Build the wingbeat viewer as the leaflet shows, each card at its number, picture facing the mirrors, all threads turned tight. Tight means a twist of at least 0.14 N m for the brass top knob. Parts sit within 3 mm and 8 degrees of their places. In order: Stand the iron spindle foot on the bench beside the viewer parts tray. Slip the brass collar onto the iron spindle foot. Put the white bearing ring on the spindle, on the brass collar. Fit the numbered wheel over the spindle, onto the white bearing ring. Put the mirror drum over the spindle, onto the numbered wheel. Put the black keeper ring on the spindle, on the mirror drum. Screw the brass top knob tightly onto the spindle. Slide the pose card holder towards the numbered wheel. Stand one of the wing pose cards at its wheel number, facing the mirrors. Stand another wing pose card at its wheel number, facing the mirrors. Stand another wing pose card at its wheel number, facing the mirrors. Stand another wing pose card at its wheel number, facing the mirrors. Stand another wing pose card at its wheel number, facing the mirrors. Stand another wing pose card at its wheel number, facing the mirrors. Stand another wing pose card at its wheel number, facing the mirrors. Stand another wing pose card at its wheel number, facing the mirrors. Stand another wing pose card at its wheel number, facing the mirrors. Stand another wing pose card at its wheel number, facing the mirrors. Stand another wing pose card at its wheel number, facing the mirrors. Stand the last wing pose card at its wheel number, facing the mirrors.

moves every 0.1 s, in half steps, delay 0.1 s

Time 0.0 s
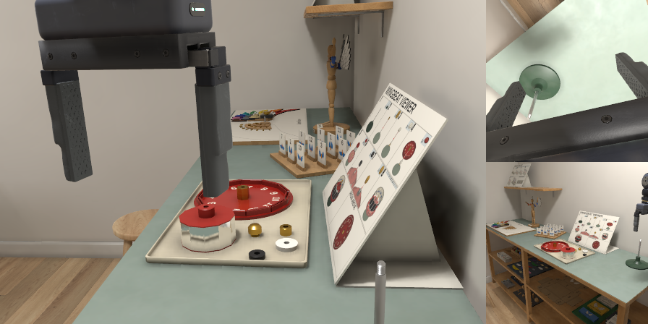C517 R483528330500600500408500540110e446464255

hold
R501494499
R501484499e500484500
R500468500e500466500
R500456500e500456500
R501446499e500458500
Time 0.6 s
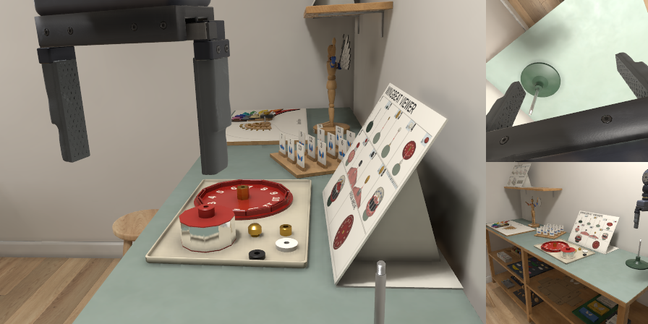C517 R483522330500600500408500540110e446458255

R501450499e500458500
R500456500e500458500
R499460499e500458500
R501460499e500458500
R501460499e500458500
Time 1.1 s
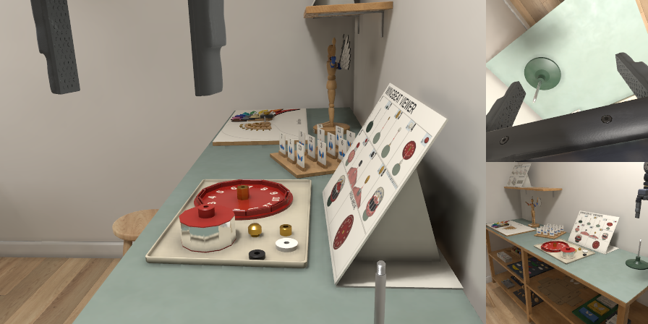C517 R483510330500600500408500540110e446449255

R501458499e500458500
R500462500e500460500
R500476500e500462500
hold
R501498499
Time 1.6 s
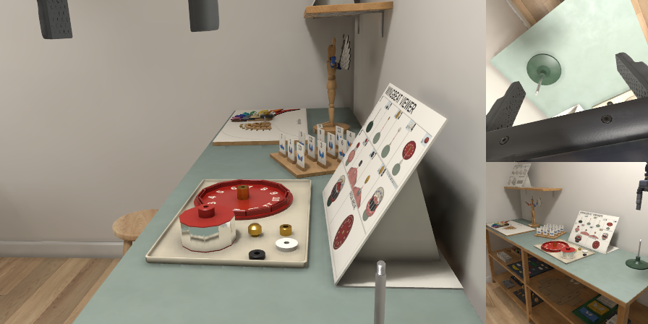C517 R483502331500600500408500540110e446437255

hold
hold
hold
R516514504500500500460
R533530511500500500460
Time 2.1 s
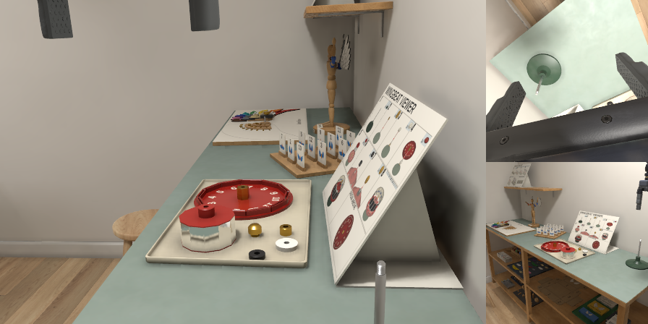C517 R484502331500600500408500540109e446438255

R552550521500500500460
R565562527500500500460
R575570528500500500460
R575570528500500500460
R575570528501500499462
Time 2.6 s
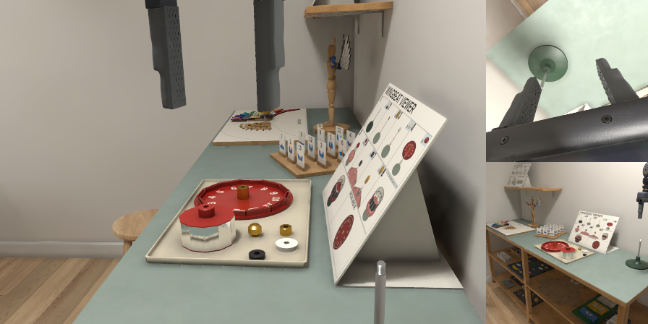C517 R502520338499600500408499540059e457441270

R575572528
R575570528
R575570528
R572568528500502500500
R566564526
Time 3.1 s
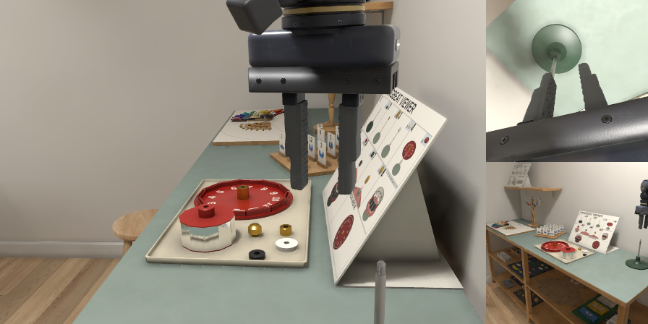C517 R522539346499600500408499540030e473449285

R555552521
R536534514
R517514505
hold
hold
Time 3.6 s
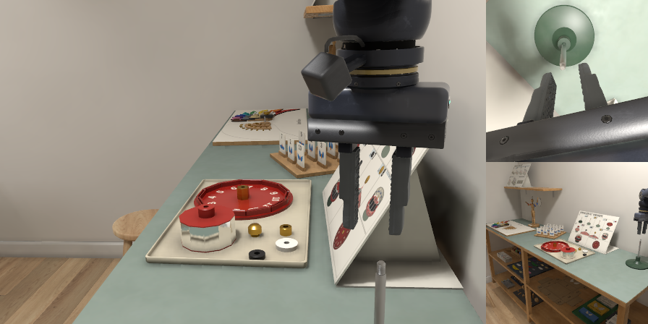C517 R531548350499600500409500541030e480455291

hold
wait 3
R497496497
hold
hold
hold
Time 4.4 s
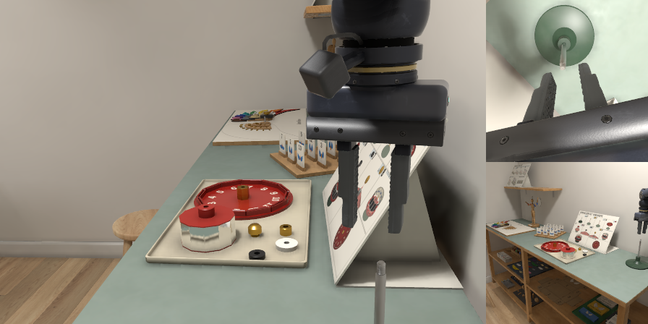C517 R530547349500600500409500541030e480455291

R504516498
R508538500
R511562502
R510576504
R507586501
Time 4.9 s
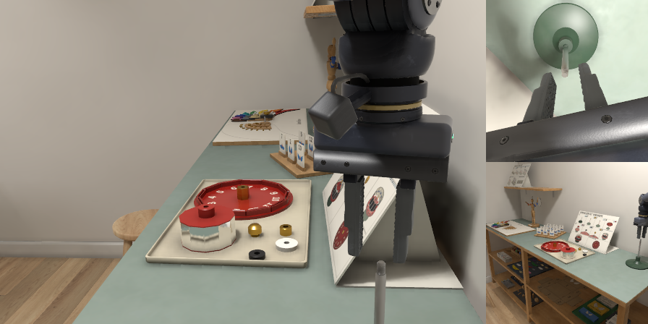C517 R532557350499600500409500541030e482458293

R503582500
R500564497
R499542499
R500520497
hold
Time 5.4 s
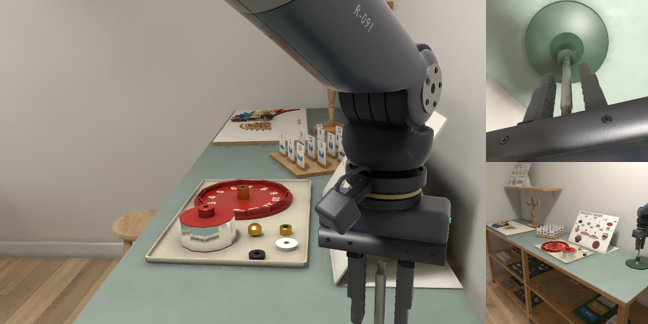C517 R533575350500600500409500541030e488466299

hold
R499498499500500500470
hold
R499498499
hold
hold
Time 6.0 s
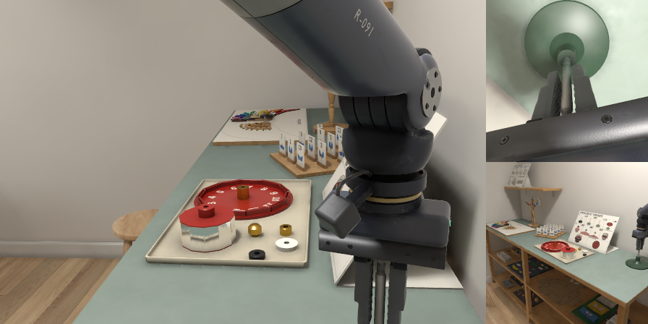C517 R533575350500600500409500541010e488466299

hold
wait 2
R499490499
R499482499
R499466499
R499448499
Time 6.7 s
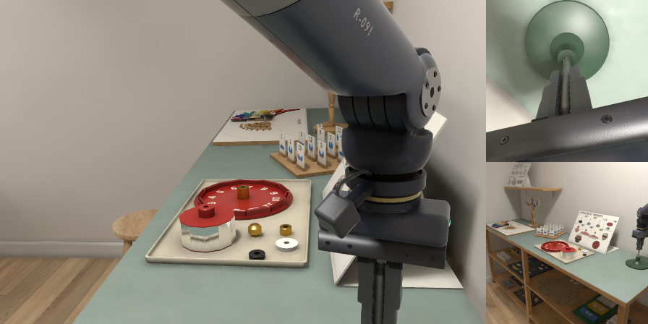C517 R533573350499600499409499541010e488465299

R503432500
R501414499
R500412500
R500418500
R500434500
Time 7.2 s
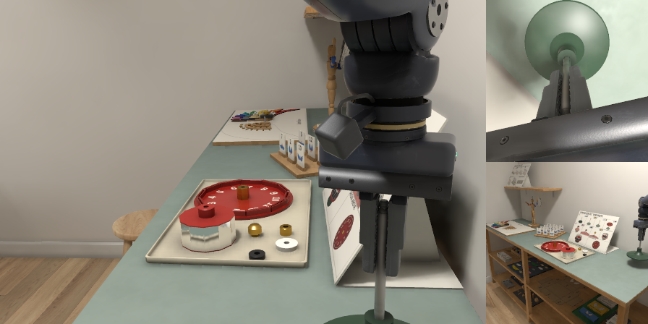C517 R533556350499600499409499541010e483459294

R500440500
R499452499501500499500
R499462499
hold
hold
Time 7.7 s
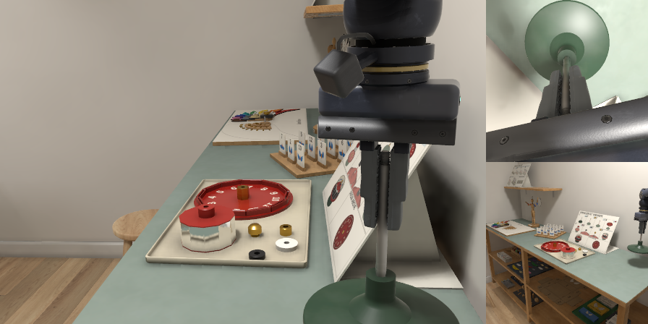C517 R533547350500600500409500541010e481456292

hold
hold
hold
B499503496
B497509489
R497486497 B496515480
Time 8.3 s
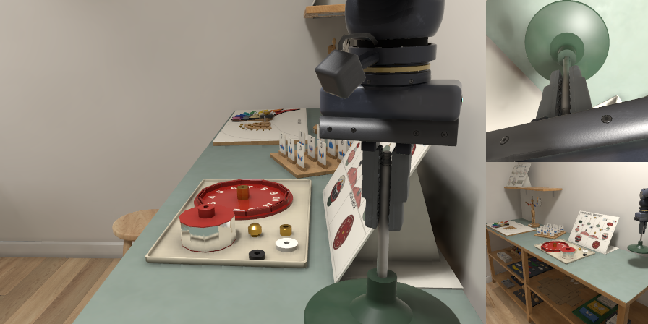C517 R533547349500600500409500542010e480456291

B494522472
B492527465
B491533457
B490539450
B489544444
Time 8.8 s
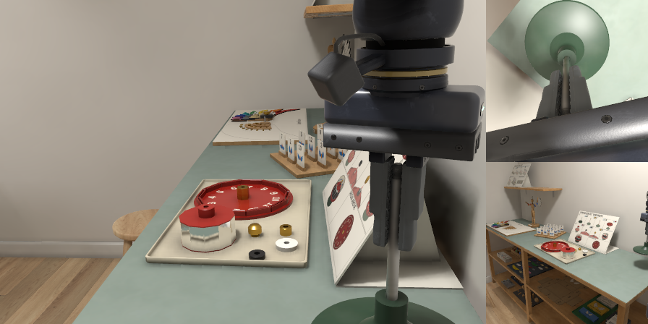C517 R533547339500600500415500553010e474456288

B488547438
B487552432
B487555429
B486559424
B486561421
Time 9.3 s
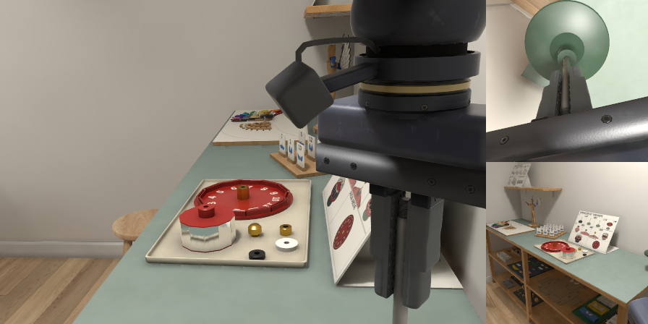C517 R527547319500600500431500572010e459456285

B485563418
B486562419
B485564417
B485564418
B485564418
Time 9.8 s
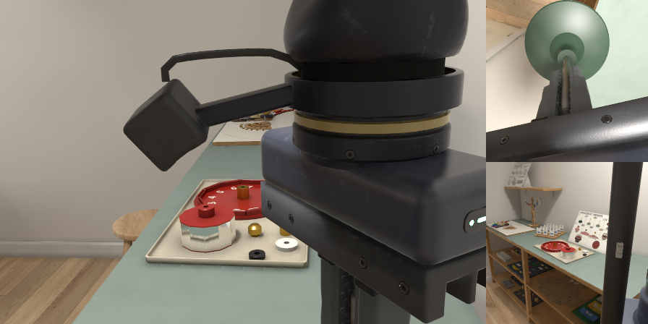C517 R512547295500600500459500591010e435456286

B486562420
B486558425
B487556428
B487553431
B488549436
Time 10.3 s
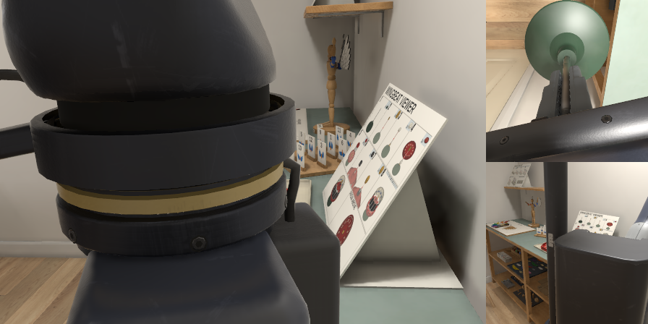C517 R496547282500600500484500599010e420456292

B489545441
B490540447
B491534456
B492529462
B493523470
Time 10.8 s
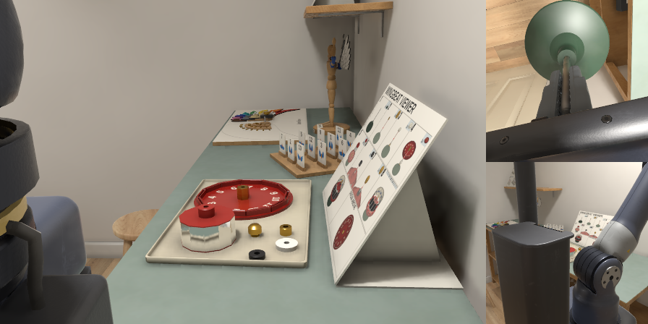C517 R481547274500600500505500600010e408456301

B495517477
B497511486
hold
B500503499
B500506501
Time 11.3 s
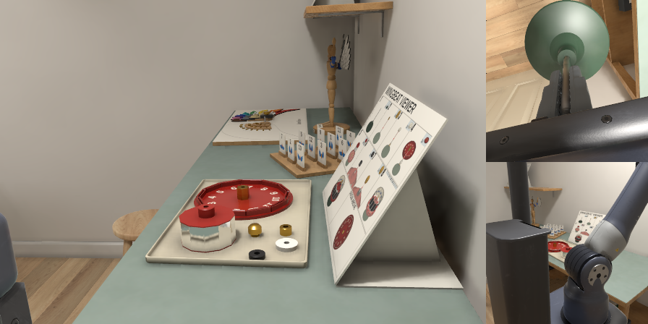C517 R477547272500600500510500600010e405456303

B500511500
B501516500
B501521500
B501526500
B501530500
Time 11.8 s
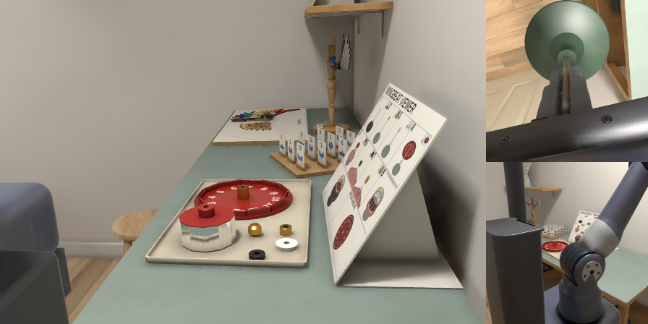C517 R479547282500600500510500600010e407456313

R497486502 B502535501
B502539501
B502543500
B502546500
B502550501
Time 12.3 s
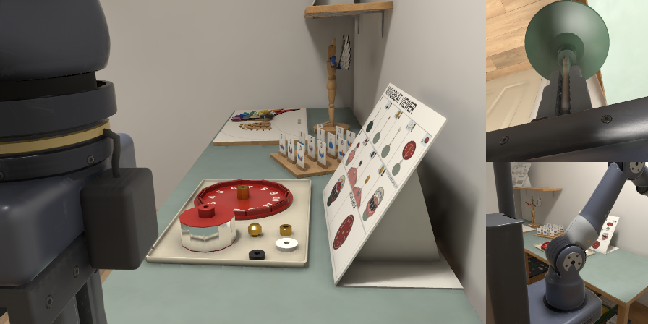C517 R482547304500600500510500600010e410456334

B502555501
B502557501
B503562500
B503564500
B503566501
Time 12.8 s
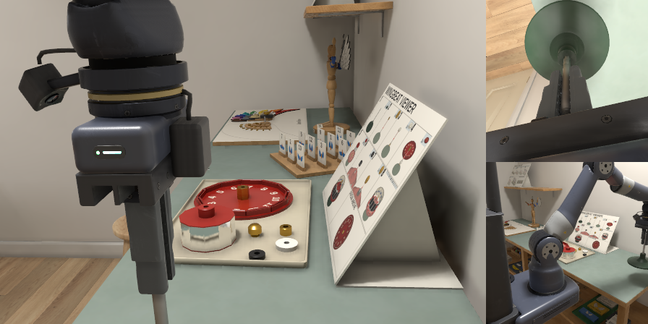C517 R486547336500600500510500600010e414456366

B503568501
B503570501
B503572501
B503573501
B504573500
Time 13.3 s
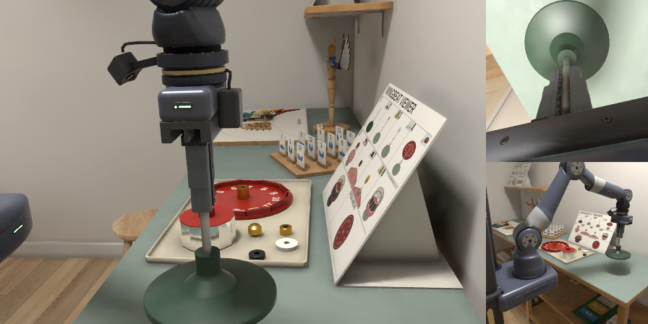C517 R491547370500600500509500600010e418456397

B504575500
B503574501
B503574501
B503576501
B504574501
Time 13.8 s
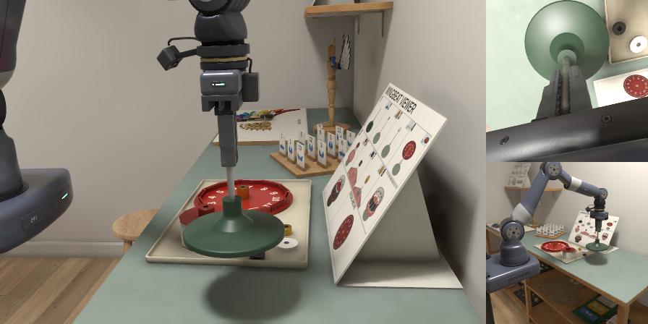C517 R497547411500600500509500600010e424456437

B504572501
B503573500
B503571500
B503569501
B503565501
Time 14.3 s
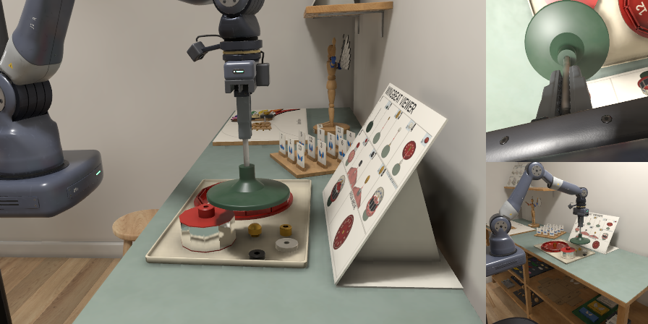C517 R503547455500600500509500600010e430456484

B503564500
B503561500
B502559501
B502556501
B502552501
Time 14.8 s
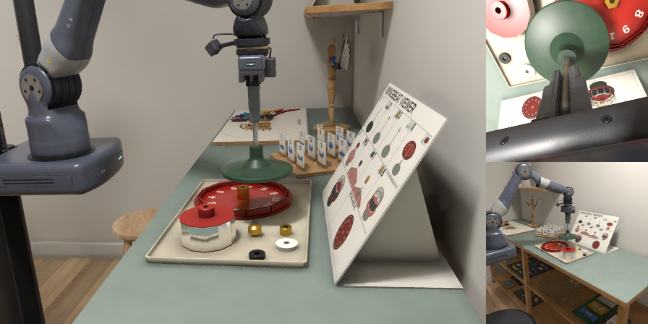C517 R507547484500600500508500600010e434456511

B502547500
B502544500
B502540500
B502535501
B502531501
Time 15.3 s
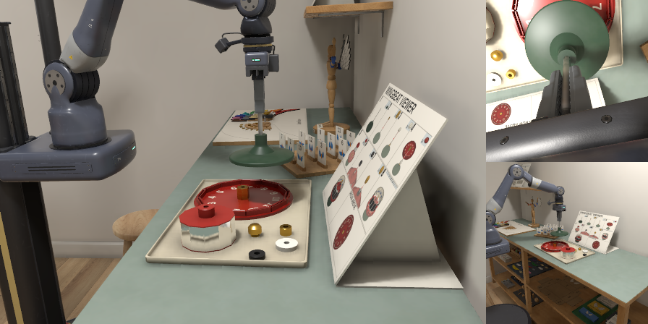C517 R510547511500600500508500600010e438456540

B501527500
B501522500
B501518500
B501513500
B500508500
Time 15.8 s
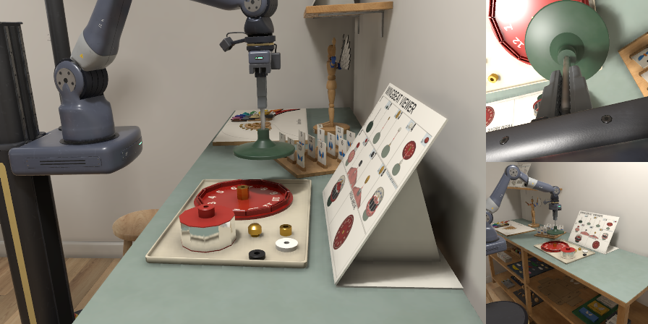C517 R512547522500600500508500600010e439456550

hold
hold
hold
hold
hold
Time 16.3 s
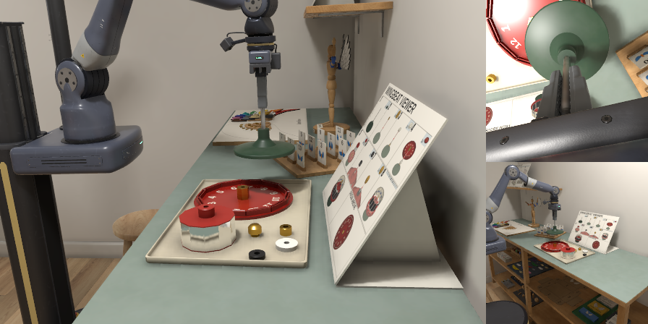C517 R512547522500600500508500600010e439456552

R494490506
R488492511
R481494519
R476496524500502500500
R469500532
R465504537
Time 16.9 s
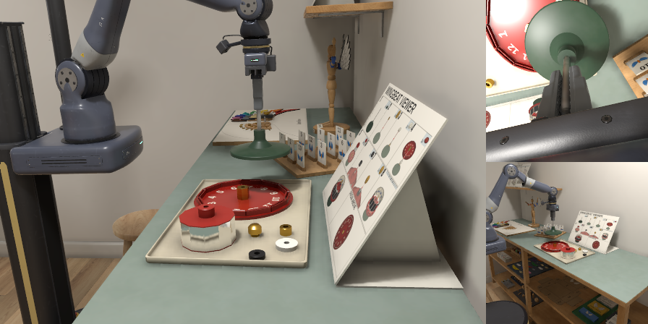C517 R509549526500600500509500600010e437454554

R458506545500502500500
R454508549
R450510551501502502500
R451512553501502502500
R449512554501504502500
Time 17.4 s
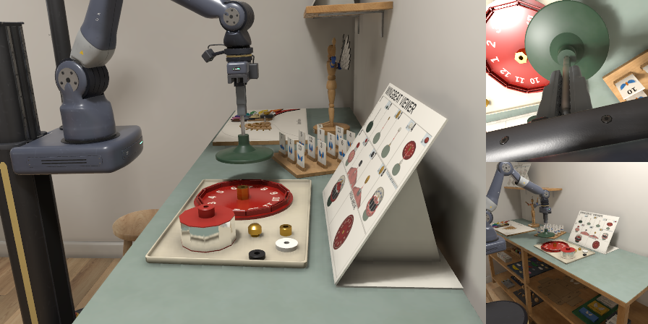C517 R497555540500600500511500599010e429448561

R449512554
R449510554500502500500
R451510553500502500500
R451510553
R450512551501502502500
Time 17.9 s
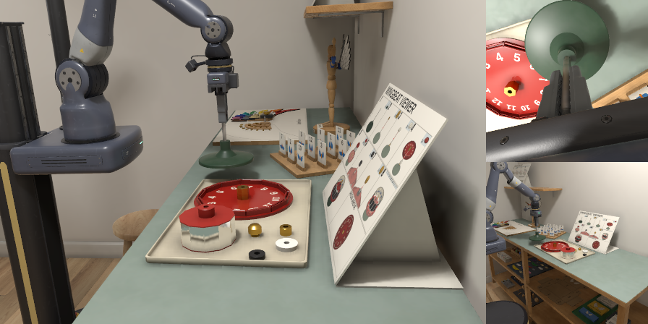C517 R485561553501600500513500599010e424445566

R455510547
R461508541498502501500
R469508532
R476510524500502500500
R486510512
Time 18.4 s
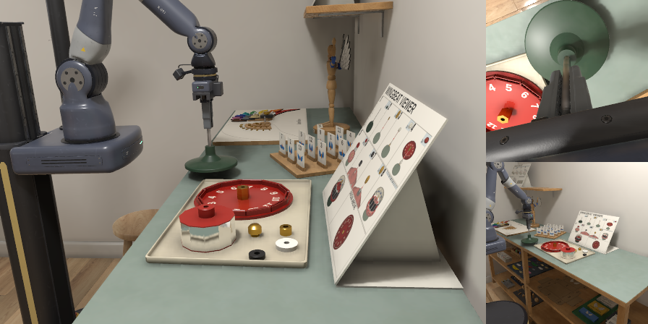C517 R474567565500600499515501599010e420443570

R493508504
hold
hold
hold
hold
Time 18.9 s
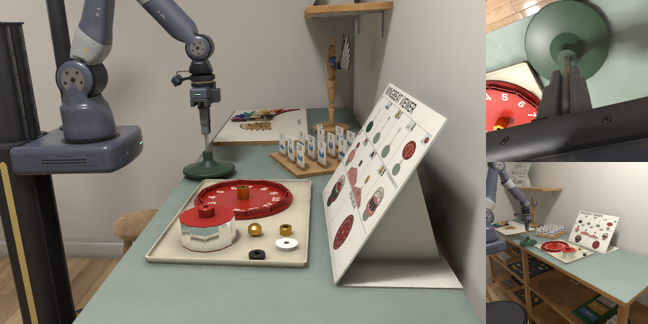C517 R472571567500600500516500599010e422444571

hold
R498490496
hold
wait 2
R511486503
R523486506
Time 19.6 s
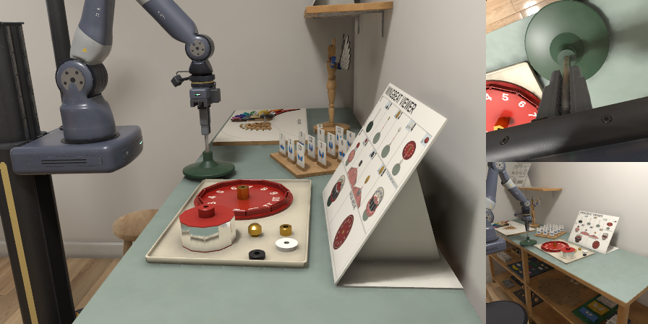C517 R473571566500600500516500599010e423445571

R521488505
hold
hold
hold
hold
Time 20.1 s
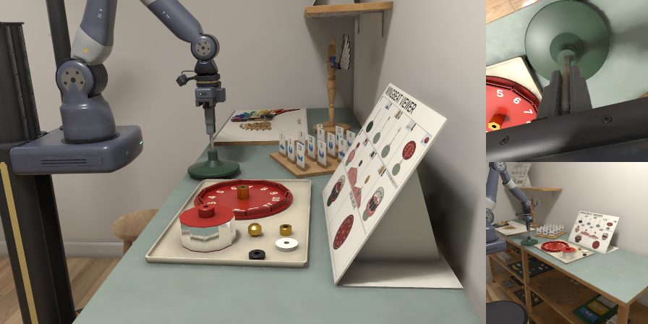C517 R476571567500600500516500599010e425445571

R497492499
R497496499
R497500499
R497500499
R497498499
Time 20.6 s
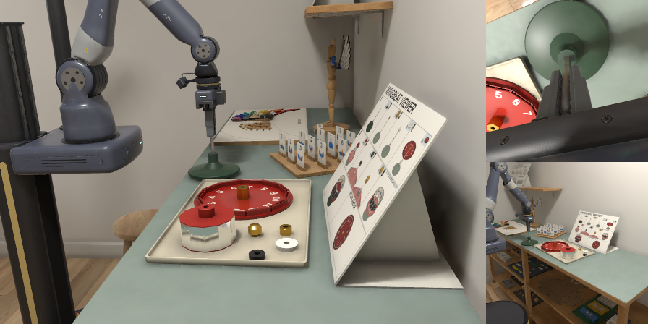C517 R476574567500600500516500599010e427446571

R497498499
R497500499
R497488499
hold
hold
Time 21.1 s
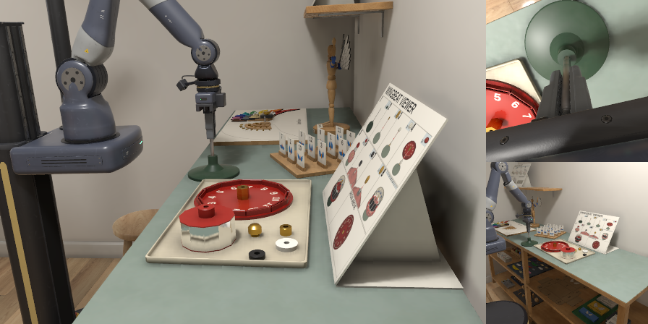C517 R476574567500600500516500599010e428446571

hold
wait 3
R498500501500500500520
hold
R497500499
hold
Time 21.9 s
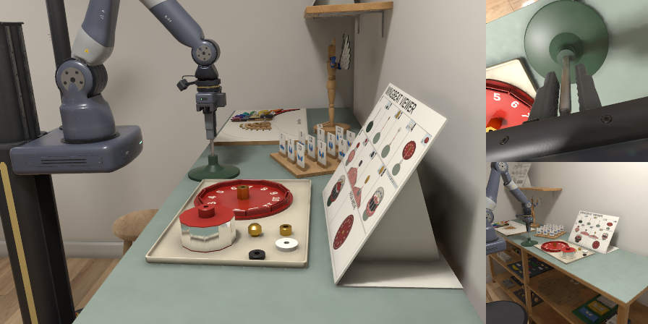C517 R476575567500600500516500599030e428447571

hold
hold
R497476499
R497448499
R497420499
R500402496500504500500
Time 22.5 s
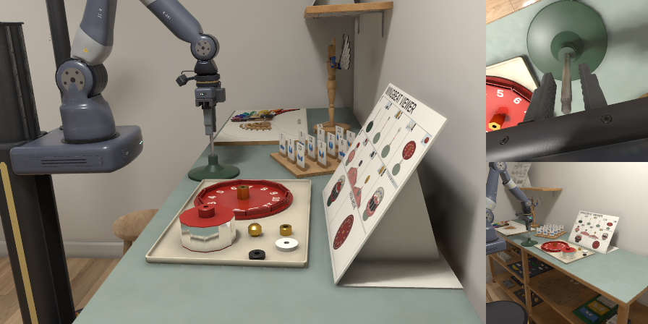C517 R476567567500600500516500599030e420443571

R503402480502512504500
R510418463501522506506
R515454451502532508500
R517488446502536508500
R519512442504538507500
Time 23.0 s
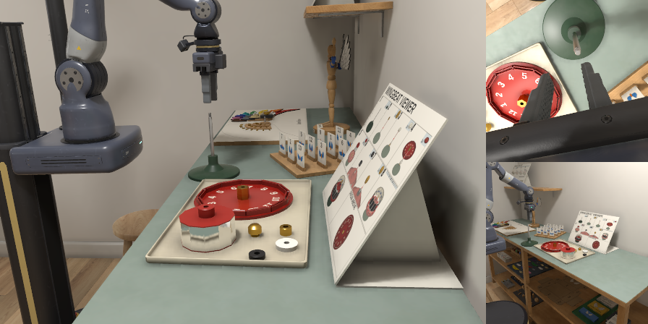C517 R478548561497600501530500595036e411441570

R516518441504538507500
R516520441504538507500
R518518445504538507500
R518518445504538507500
R517518443505538504500
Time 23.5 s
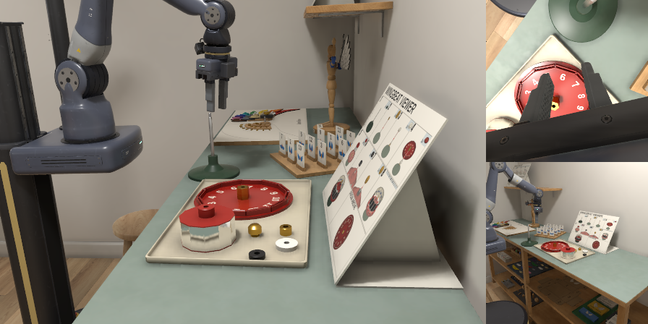C517 R483552545491599507562500578036e423445562

R517518443505538504500
R518518445506538503500
R519518447506536503500
R518518445506538503500
R518518445506538503500
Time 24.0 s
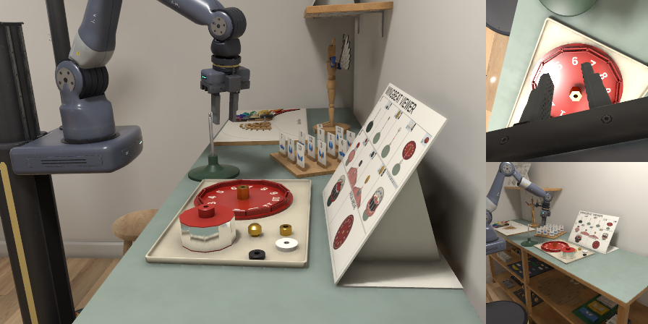C517 R489557530491598516586500551036e432452552

R518518445506538503500
R519516447508536502500
R519516447507536501500
R520518444507538501500
R521518446507538501500
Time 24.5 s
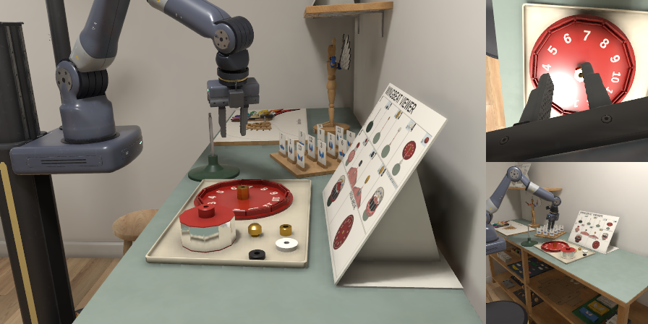C517 R495563514496596527599500515036e439462537

R521516446506538499500
R521516446506538499500
R521516446508536498500
R522518443508538498500
R522518443507538496500
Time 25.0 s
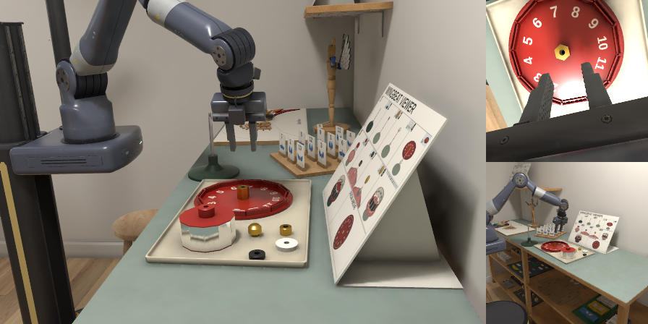C517 R501568498507594533598500479036e442472526

R522518443507538496500
R521516446507538496500
R522516443507538496500
R522516443506538494500
R523516445504538495500
